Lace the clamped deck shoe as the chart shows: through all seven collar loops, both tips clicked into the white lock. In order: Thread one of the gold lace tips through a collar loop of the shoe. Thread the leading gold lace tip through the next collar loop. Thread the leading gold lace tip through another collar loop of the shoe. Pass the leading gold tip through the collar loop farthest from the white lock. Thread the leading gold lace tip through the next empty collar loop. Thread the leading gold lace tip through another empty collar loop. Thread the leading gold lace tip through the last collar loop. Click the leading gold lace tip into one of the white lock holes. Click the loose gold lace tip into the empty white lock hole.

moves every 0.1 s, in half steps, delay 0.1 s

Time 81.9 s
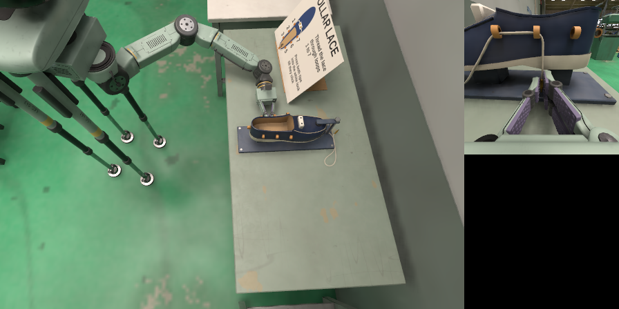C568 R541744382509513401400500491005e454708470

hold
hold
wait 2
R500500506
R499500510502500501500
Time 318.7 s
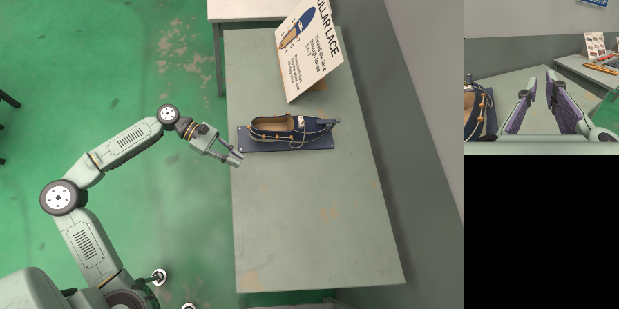C568 R506689322584518449449500414016e387678293

B508531481
B508533480
B508534479
B509535478
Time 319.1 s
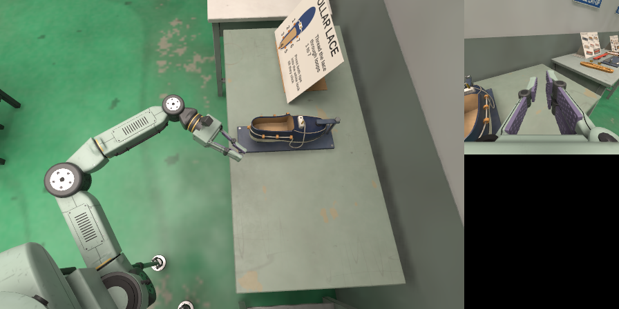C568 R507690328581518445444500417016e387678306

B509537477
B510538477
B510539476
B510540476
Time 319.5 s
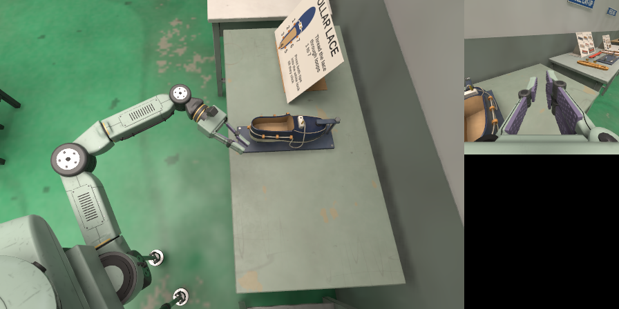C568 R511690335577518438437500422016e388678321

B511541475
B511542474
B511542474
B511544473
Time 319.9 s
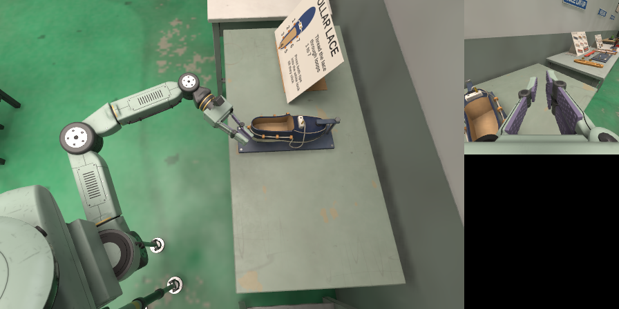C568 R514690342571518432431500427016e391678337

B511544473
B511544473
B512545472
B512547471
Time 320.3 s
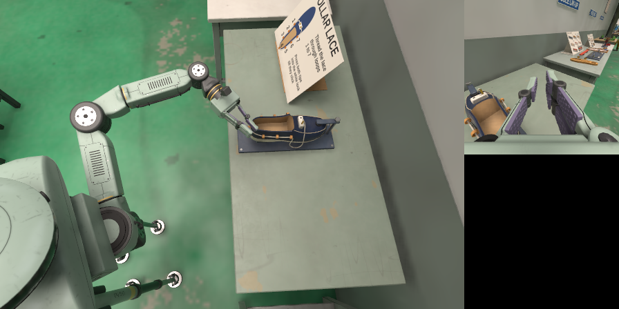C568 R518689349566518427426500433016e395678355

B512546472
B512547471
B512546471
B512547471
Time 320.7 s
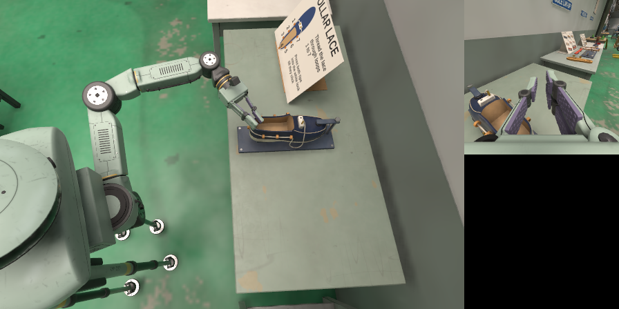C568 R523690357559518421420500440016e401678373

B512546472
B512546472
B512546472
B512545472
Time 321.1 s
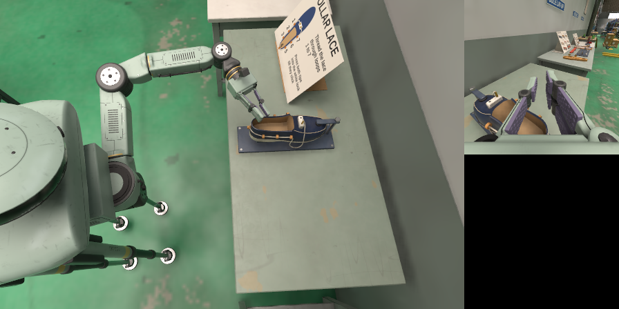C568 R528690363553518417416500446016e408678390

B512545472
B512545472
B512546472
B511544473
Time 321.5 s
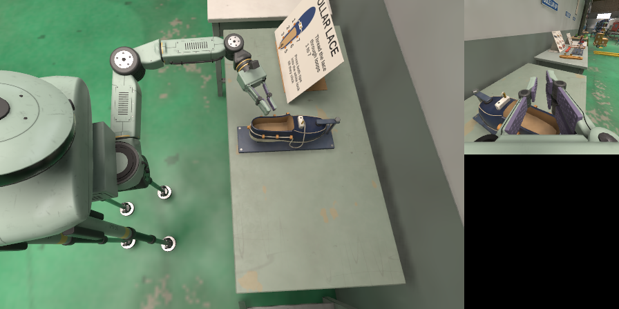C568 R534690369546518413411500454016e417678406

B511543473
B511542474
B511542474
B510541475
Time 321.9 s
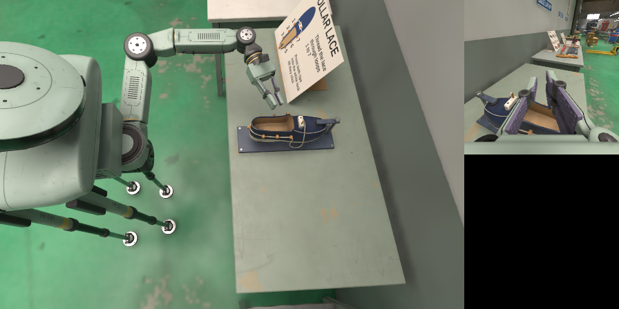C568 R540690374539518410408500461016e426678420

B510540476
B510539477
B510537477
B509535478
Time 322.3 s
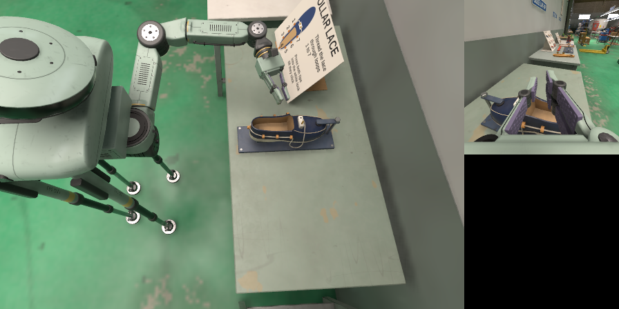C568 R546690379532518407406500467016e436678432

B509534478
B508533480
B508532481
B507530482
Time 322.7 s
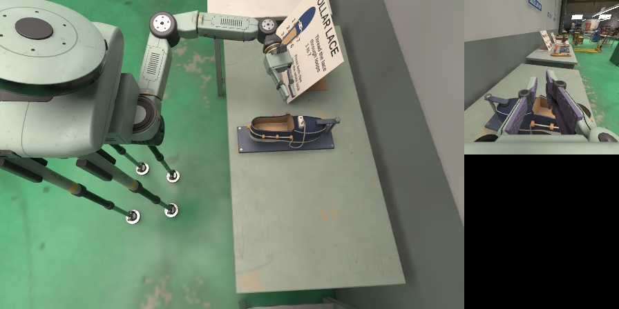C568 R551690381526518405404500473016e445678442

B507528483
B507526483
B506525484
B505523486
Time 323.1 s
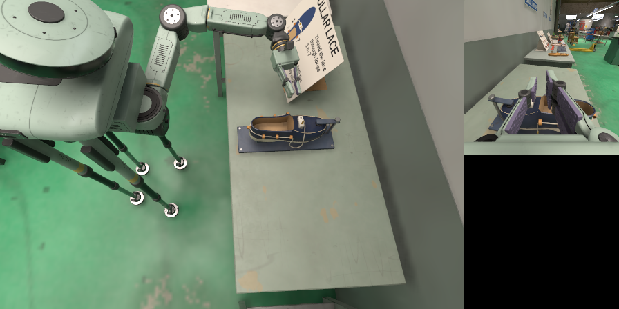C568 R556690384521518404402500478016e452678450

B505521487
B505519488
B505518489
B504516491
